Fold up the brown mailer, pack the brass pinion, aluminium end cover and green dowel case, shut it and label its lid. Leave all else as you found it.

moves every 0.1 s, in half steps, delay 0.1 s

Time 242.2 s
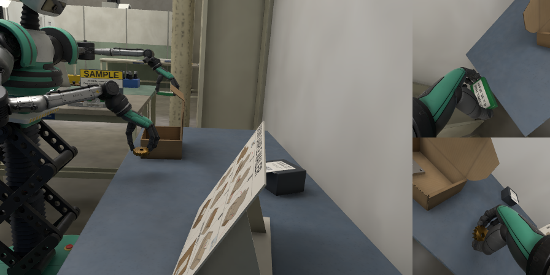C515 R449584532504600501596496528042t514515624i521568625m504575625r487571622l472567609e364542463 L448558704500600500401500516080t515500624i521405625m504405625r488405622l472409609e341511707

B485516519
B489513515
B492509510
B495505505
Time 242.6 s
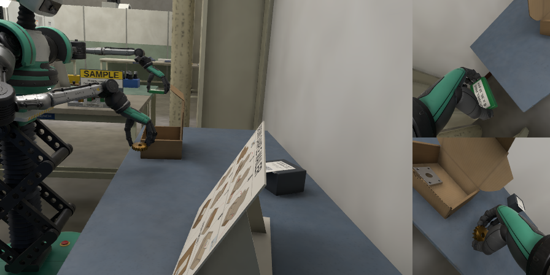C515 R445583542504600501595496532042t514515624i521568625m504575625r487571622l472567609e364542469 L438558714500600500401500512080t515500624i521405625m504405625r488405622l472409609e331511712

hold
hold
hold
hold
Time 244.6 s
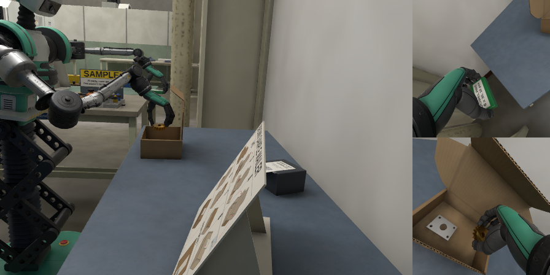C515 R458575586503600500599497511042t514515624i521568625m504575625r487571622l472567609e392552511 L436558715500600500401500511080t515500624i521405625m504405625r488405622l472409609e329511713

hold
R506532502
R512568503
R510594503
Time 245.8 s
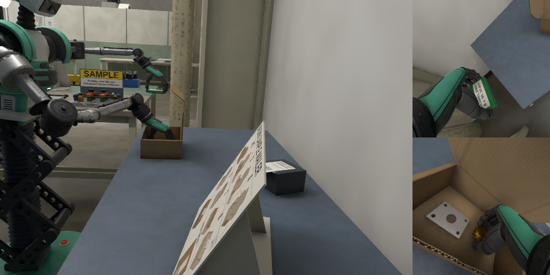C515 R460602587504600500599496511043t514514624i521568626m504576626r487570621l472567609e387559512 L436558715500600500401500511080t515500624i521405625m504405625r488405622l472409609e329511713

Rt500499500i500502500m500502500r500503500l500503500
Rt500498500i500503500m500502500r500504500l500503500
Rt500495500i500507500m500506500r500509500l500507500
Rt500490500i500516500m500510500r500516500l500517500
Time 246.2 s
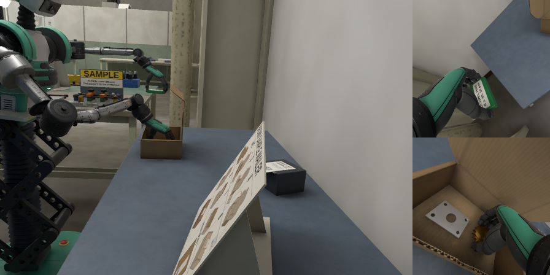C515 R460602587504600500599496511048t515511624i521571626m504578626r487574621l473571609e386559512 L436558715500600500401500511080t515500624i521405625m504405625r488405622l472409609e329511713

Rt500490500m500508500r500513500l500517500
Rr501507500
Rt500499500
Rt500504500l500501500
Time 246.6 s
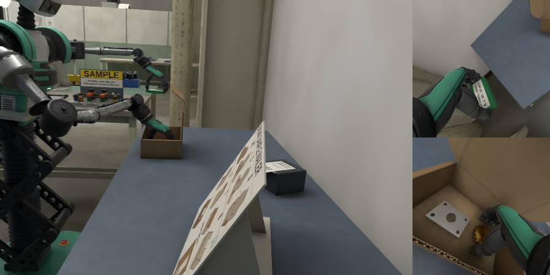C515 R460603587504600500599496511068t515504624i521586626m504587626r488588621l472589609e386559512 L436558715500600500401500511080t515500624i521405625m504405625r488405622l472409609e329511713

Rt500505500
hold
Rt500503500
hold
Rt500501500
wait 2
R500480500 L505506456
R498460502 L510512412500498500500
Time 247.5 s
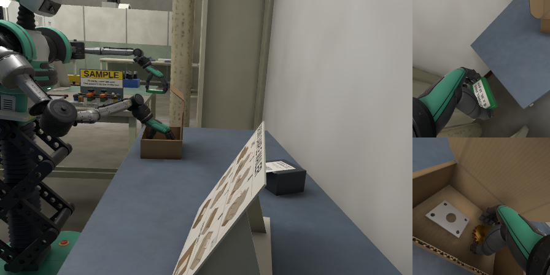C515 R460602587504600500599496511065t515507624i521586626m504587626r488588621l472589609e387559512 L437559713500600500401500511080t515500624i521405625m504405625r488405622l472409609e329511713

R498442500 L511518384
R496436498 L511516384500498498500
R496426500 L511518384498498498500
R494422502 L513518385
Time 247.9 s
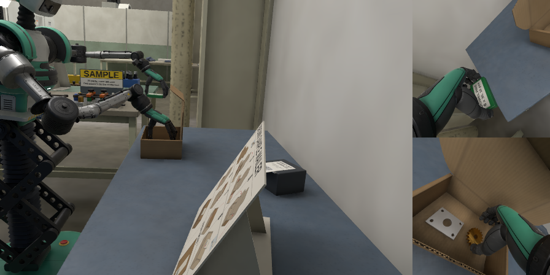C515 R459591587504600500599496511065t515507624i521586626m504587626r488588621l472589609e388557511 L439562693500600501400500510080t515500624i521405625m504405625r488405622l472409609e331516713

R494422500 L513518387498498500500
R494426494 L511518386500496500500
R496450468500496500500e504480470 L511518386
R498476440500492498500 L511518384500498500500
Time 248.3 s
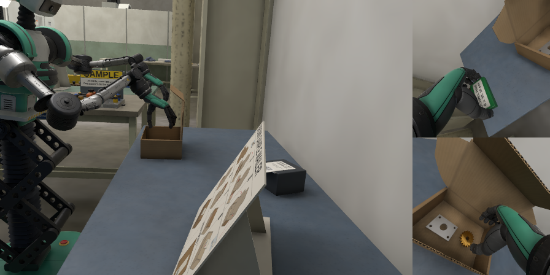C515 R458575585504600500599496512065t515507624i521586626m504587626r488588621l472589609e391552510 L441566668500600500400500507080t515500624i521405625m504405625r488405622l472409609e342533708

R499494420500490496500 L513514385500498500500
R499498418502490496500 L515514383500496498500
R501498418502490496500 L521510387500496498500
R501498420500490496500 L523510387500496498500
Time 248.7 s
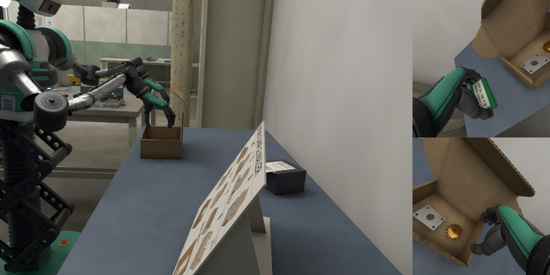C515 R458574571507600501598493518065t515507624i521586626m504587626r488588621l472589609e387551498 L444569648500600500400500505080t515500624i521405625m504405625r488405622l472409609e352542701

R501496420500490496500 L523508387500494498500
R501496420500490496500 L521510387500494498500
R505496418502492496500 L523508387500496498500e563522426
R511496421502492496500 L523508387500496496500e561514422
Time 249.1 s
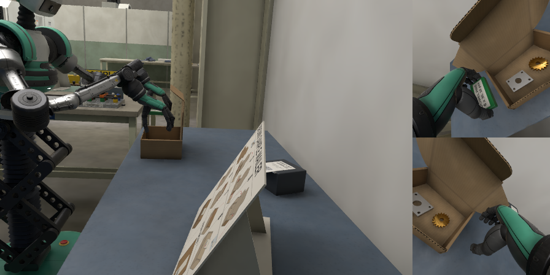C515 R459574555510599502596490525065t515507624i521586626m504587626r488588621l472589609e379548485 L449571626501600500400501501080t515500624i521405625m504405625r488405622l472409609e366550687

R515494421502492496500 L523508387498494496500e555512417
R517494421500492498500 L523510389498494498500e552510413
R517494421500492498500 L523508389500496498500e548504409
R517496427500492496500 L521508395500496498500e540500412
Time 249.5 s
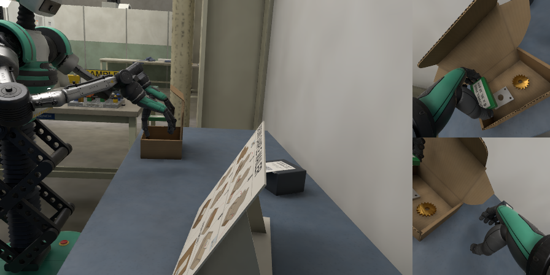C515 R463573537512599504594487531065t515507624i521586626m504587626r488588621l472589609e370541473 L455573601502600500400502498080t515500624i521405625m504405625r488405622l472409609e380553666

R511496451 L512504431e524498443
hold
R498498500 L500498500500500498500
R498498504500500500500 L500498504
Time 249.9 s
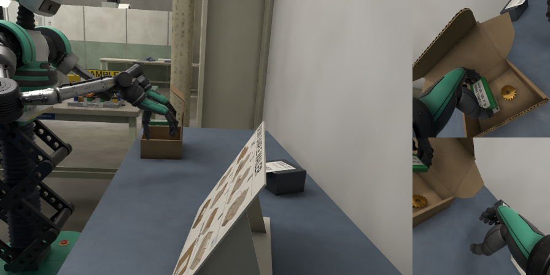C515 R464572531514599504593486532065t515507624i521586626m504587626r488588621l472589609e368539471 L457574592503600500400503496080t515500624i521405625m504405625r488405622l472409609e383552658

hold
L502522496
L509562487
L509596487
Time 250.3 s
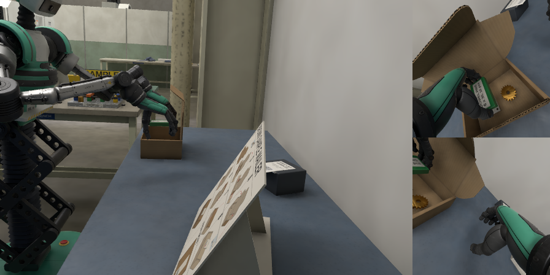C515 R464572531514599504593486533065t515507624i521586626m504587626r488588621l472589609e367539471 L457577592504600500400504496080t515500624i521405625m504405625r488405622l472409609e383553658

L506602492
L500586498
R500498500 L498562500
L498536500t500489501i500506501m500503500r500502500
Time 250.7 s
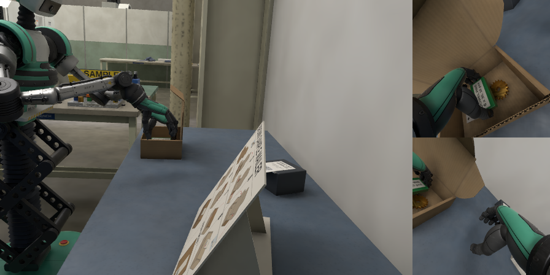C515 R464572531514599504594486532065t515507624i521586626m504587626r488588621l472589609e367539471 L459595590503600500400503496080t515500624i521405625m504405625r488405622l472409609e379558656

Lt500499500i500500501m500501500r500500501
L500502500t500501500i500499500m500499500r500499500l500499500
Lt500501500i500498500m500498500r500498500l500498499
Lt500501500i500498500m500497500r500497500l500497499
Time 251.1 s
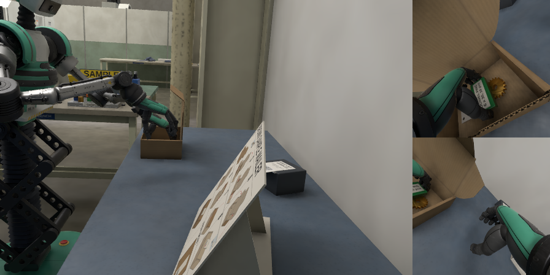C515 R464572531514599504593486532065t515507624i521586626m504587626r488588621l472589609e367539471 L459598590504600500400504496083t515502624i521404626m504404625r488404622l472408608e378560656

Lt500502500i500497500m500497500r500497500l500496499
Lt500507500i500494500m500493500r500493500l499490496
Lm500495500r500495500l500492496
Lm500497500l500492496
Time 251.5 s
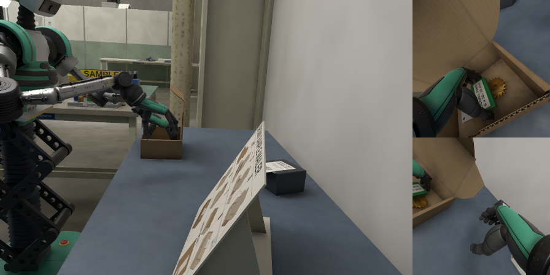C515 R464572531514599504593486532065t515507624i521586626m504587626r488588621l472589609e367539471 L459598590504600500400504496096t515509624i522398625m504397625r487397622l472402606e378560656

hold
hold
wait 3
L500500502
hold
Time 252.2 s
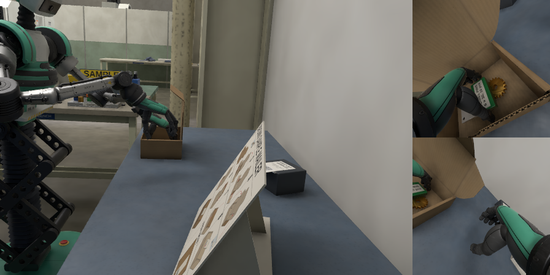C515 R464572531514599504593486532065t515507624i521586626m504587626r488588621l472589609e367539471 L459598590504600500400504496096t515510624i522397625m504397625r487396622l473399604e378560656

hold
L500500500
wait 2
R502494500510502501500t500506500i500495500m500494500r500494500l500494500 L500472498e510488503
R502490500518504501500t500512500i500489500m500489500r500488500l500489500 L500442498e518480503
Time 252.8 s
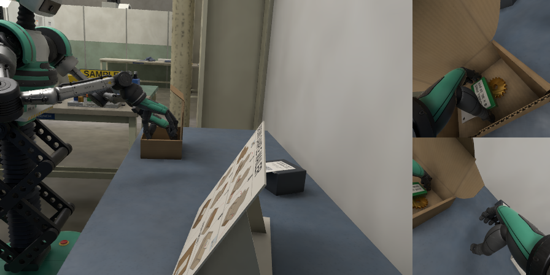C515 R464572531513599506594485532063t515508624i521586626m504586626r488587621l473588609e367539471 L459597590503600500400503496096t515510624i522397625m504397625r487396622l473399604e379559656

R504486500522506501500t500512500i500488500m500488500r500488500l500489500 L498410498e522474503
R504488500524506502500t500511500i500488500m500488500r500488500l500489500 L492402501500498500500t500496500i499504500m500503500r500502500l500503502e522474505
R504486500524508502500t500508500i500494500m500494500r500495500l500495500 L489404519498498500500t500490500i499510500m500509500r500507500l500507503
R502488500524508504500t500502500i500495500m500495500r500495500l500496500 L485426543496498500500t500487500i500513500m500512500r500511500l500510504
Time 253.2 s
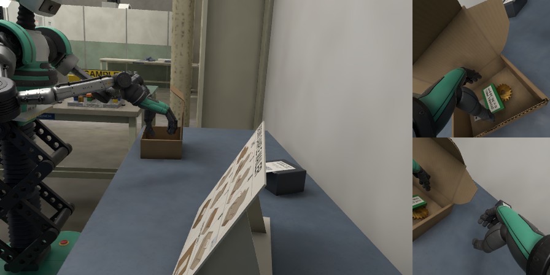C515 R465570532513597520595482526037t515520624i521572626m504573626r488573621l473575609e366539470 L458581590504600500400504495093t515507624i521400625m504399625r488398622l473401605e382555657

R504486502524508502500t500503500l500498500e492492494 L481454575492500499500t500488500i500512500m500512500r500511500
R504488502524506502500t501507499i499494499m500496499 L478478599490498497500t500487500i500513500m500512500r500511500l500508502
R502486502522506501500t500501500i499500500m500499500 L477490613488498497500t500487500i500513500m500512500r500511500l500511501
R502486502522506501500t499500500i500501500 L475494615488498497500t500487500i500512500m500512500r500511500l500514501
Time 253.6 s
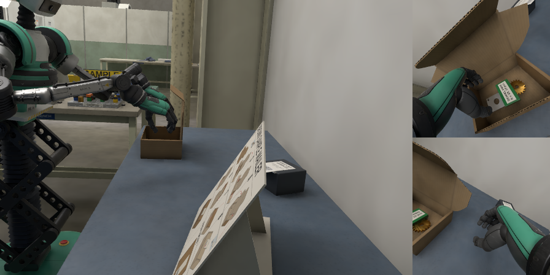C515 R466567533512593534596480518027t515526624i521567625m504568625r488570621l473572609e364538468 L454573605506600495400506494061t515491624i521416625m504414625r488412622l473412609e378554668

R504486502524508502500t499498500m500501500 L477492615488498497500t500489500i500512500m500512500r500511500l500512500
R504490500524508502500t500499500 L481490613486498497500t500491500i500505500m500511500r500512500l500504500
R506488504524508502500 L497484610476498495500t500498500i500505500m500505500r500505500l500504500
R509486509522506501500 L515478607468496492500t500498500m500503500r500506500l500503500e429468572
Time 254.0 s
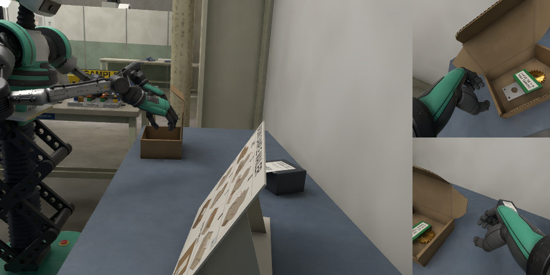C515 R467565533513587548597479510030t515525624i521569625m504569625r488570621l473572609e362538468 L450571627509598485401508493035t515478624i521429625m504429625r488426622l473425609e363553687

R515482517524506502500 L525474608462494492500t500501500i500501500
R521480521524506502500 L528472604462494492500t501489498i500505499m500504499
R524480526524508503500 L528470594463494490500t500499500i500501500m500501500
R524480526522508503500 L529470576463494490500t500492498i500504499m500502499
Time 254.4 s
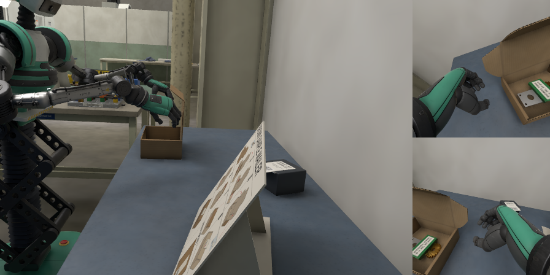C515 R471560538515577562598480501030t515524624i521569625m504569625r488570621l473572609e364542470 L455564649517589459402512486025t516473623i521433625m504432625r488430622l473428609e347546700

R522480525522508501500 L534470534461492490500t499503501i500498501m500499501
R523480523522508501500 L541468493461492490500
R523480523524506502500 L542468465463494490500
R523480523524506502500 L544466463463494488500i500499500
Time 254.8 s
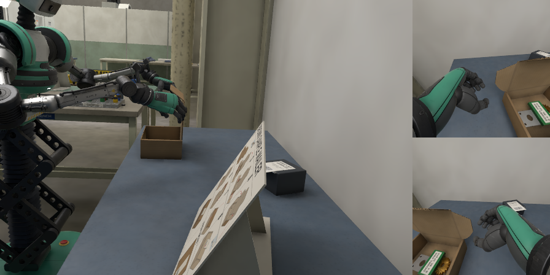C515 R475556543516568571598482494030t515524624i521569625m504569625r488570621l473572609e367544473 L462558651524576440403514479029t515475624i521431626m504431626r488430622l473428609e347547700

R522480525524508502500 L544468463463494488500
R520480525522508501500 L540470466465494490500
R513486517 L526480476476496494500
R506494506506502498500
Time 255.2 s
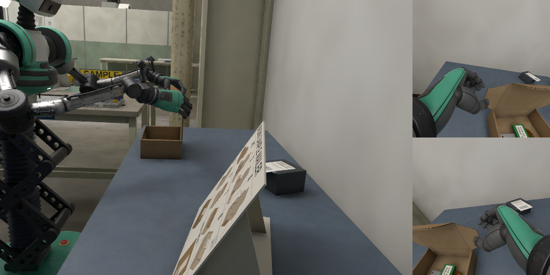C515 R479552548519556581598485487030t515524624i521569625m504569625r488570621l473572609e371548478 L471551643531556423405515472030t515476624i521431626m504431626r488430622l473428609e353554692

hold
hold
hold
R509512521500500506500 L515514483500500504500
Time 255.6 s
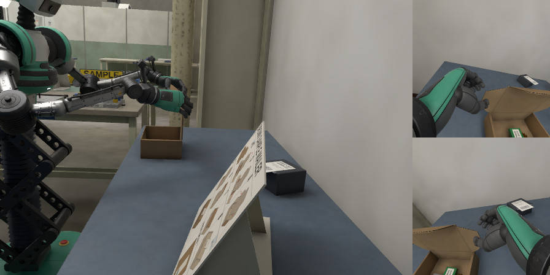C515 R479552548520555581598485486030t515524624i521569625m504569625r488570621l473572609e371549479 L471551643532556423405515471030t515476624i521431626m504431626r488430622l473428609e353554692

R519526541499502510500 L528528464499500510500
R521538555 L529538446
R513538553 L521538447500500500500
R504526536498500498500 L508524464
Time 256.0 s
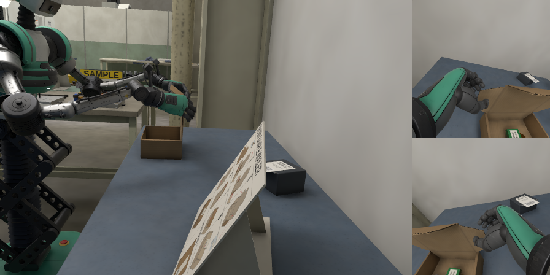C515 R482557556518556581598489486030t515524624i521569625m504569625r488570621l473572609e374551483 L476556636529557423405510472030t515476624i521431626m504431626r488430622l473428609e358556687

L501508486
L498498498
Rt500502500i500497500m500497500r500498500l500497500 Lt500497500i500504500m500504500r500504500l500503500
Rt500504500i500495500m500495500r500496500l500495500 Lt500495500i500506500m500506500r500506500l500505500
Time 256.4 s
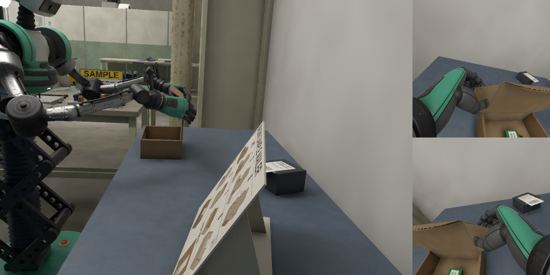C515 R482559559518557580598488486030t515524624i521569625m504569625r488570621l473572609e376553486 L477558633530556423405512471030t515476624i521431626m504431626r488430622l473428609e359558685

Rt500504500i500495500m500495500r500496500 Lt500495500i500506500m500506500r500506500
Rt500504500i500494500m500495500r500496500l500495500 Lt500495500i500506500m500506500r500506499l500505500
Rt500504500i500494500m500495500r500496500l500495500 Lt500496500i500506500m500506500r500506500l500505500
Ri500494500m500495500r500496500l500495500 Lt500496500i500506500m500506500r500506500l500505500
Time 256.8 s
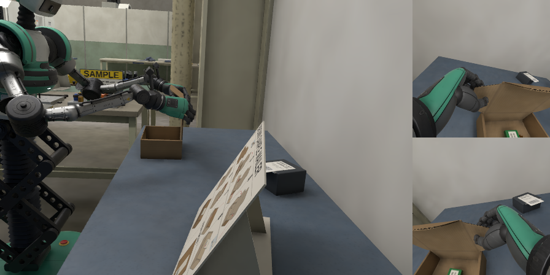C515 R483560559518557580598488486017t515530624i521562626m504562625r488564621l473565609e375553486 L477558633530556423405512471015t515469624i521439626m504439626r488439622l473435609e359558685

Rt500504500i500494500m500495500r500496500l500494500 Lt500496500i500506500m500506500r500505500l500505500
Rt500504500i500494500m500495500r500495500l500494500 Lt500495500i500506500m500506500r500506500l500505500
Rt500504500i500494500m500495500r500495500l500494500 Lt500495500i500507499m500506499r500506500l500505500
Rt500504500i500494500m500495500r500495500l500494500 Lt500495500m500505499r500506500l500505500
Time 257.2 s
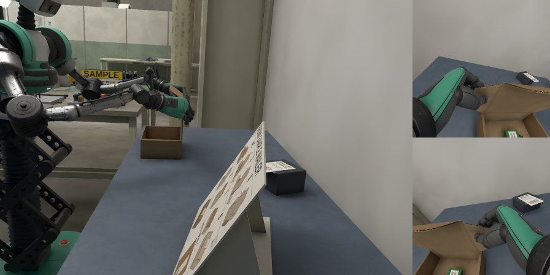C515 R483560559518557580598488486007t515534624i521555626m504557625r488559621l473559609e375553486 L477558633530556423405512471004t515465624i521445626m504446626r488445622l472440609e359558685

Rt500504500m500495500r500495500l500495500 Lt500495500l500505500
Rt500501500i500498499m500498500r500495500 Lt502484494i499508497m500504498r500503499l500509500
Rt501511496i499492497m500498498r500492500l500495500 Lt504469484i498516492m501508495r501505498l500507500
Rt503527488i498484493m501494496 Lt506458474i498523488m501512493r501507497
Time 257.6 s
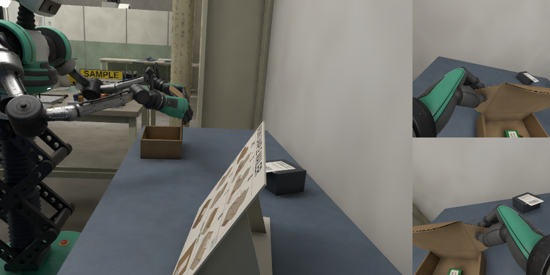C515 R483559559518557580598488486001t515535625i521550625m504552625r488552622l472552610e375553486 L477558633530556423405512472000t515462624i523449625m504448625r487448622l472450610e359558685

Rt506541476i498479488m501491494 Lt506460475i496522488
Rt506541476r501494497 Lt505460476r501507497
Rt506542476i497477488m500491496r501494497 Li496523488m501512494
Rt505539477i497475487
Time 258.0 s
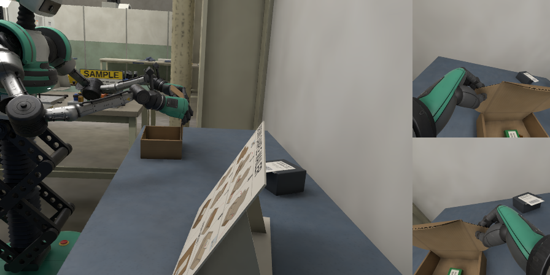C515 R483560560518557580598488486000t516539623i521550625m504550623r488549622l473549610e376553486 L477559633530556423405512472000t515460624i522449625m503449625r487449622l472451609e359558685

Rt505539478m501489495
hold
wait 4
R496498500502502502500 L496498500500498502500i497524487m503512493
R486500501502514506500 L486500497500486506500
